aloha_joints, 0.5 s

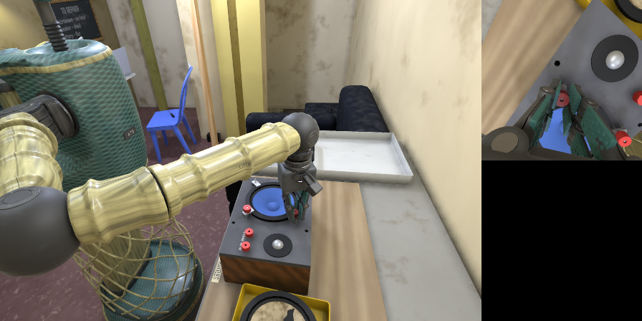R joints 96 39 83 95 -85 -86 122, 791 -139 1035, -1 0 -100, -91 -42 0, 15. Torso joints 707. Base. Camera 854 -664 1551, -30 78 -56, 95 31 -8
[1.678, 0.674, 1.444, 1.666, -1.488, -1.505, 2.121, 0.14, 0.707, 0.000, 0.000, 0.000]

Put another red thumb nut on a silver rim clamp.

[1.687, 0.670, 1.430, 1.665, -1.486, -1.505, 2.364, 0.00, 0.707, 0.000, 0.000, 0.000]
